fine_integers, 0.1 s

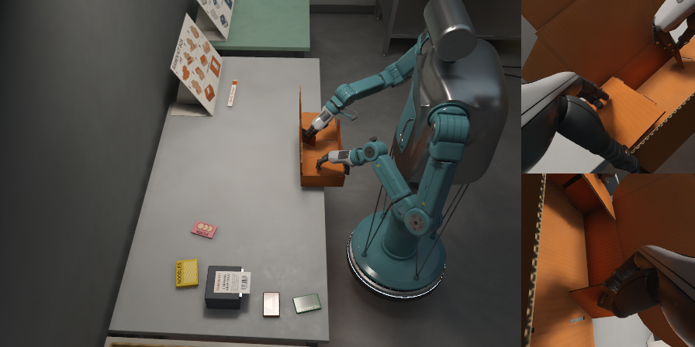R 468 -95 58, 41 -6 -91, 52 84 18, 0, tips 12 40 123, 20 51 126, 5 54 126. L 367 105 96, 15 -17 -97, -99 6 -16, 94, tips 15 10 124, 21 -102 125, 3 -97 126. Base. Camera 422 1347 1485, 12 -64 -76, -99 -16 -2
46825,-9521,5806,7925,26046,916,0,1209,4034,12308,2036,5052,12567,465,5355,12578,36702,10491,9633,21164,-22839,3508,9423,1548,975,12382,2070,-10213,12504,264,-9682,12617,0,0,0

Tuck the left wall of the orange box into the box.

46883,-9547,5479,7914,26083,897,0,1817,6533,11173,1910,2920,11562,490,4289,12026,36936,11200,9804,19491,-24178,1842,9212,1448,775,12382,2064,-10210,12505,364,-9682,12617,13,-9,-4
